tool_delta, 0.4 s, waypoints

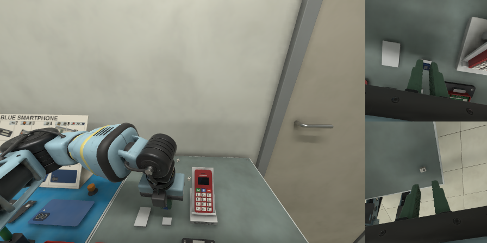R 303 351 42, 0 100 0, 100 0 -4, 22. L -51 372 251, 1 99 16, 99 0 -10, 13. Base. Head 22 22. Camera 441, 0 38 93, 100 0 0

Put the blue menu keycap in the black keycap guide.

R500500500 L435551495500500497497 B500500500
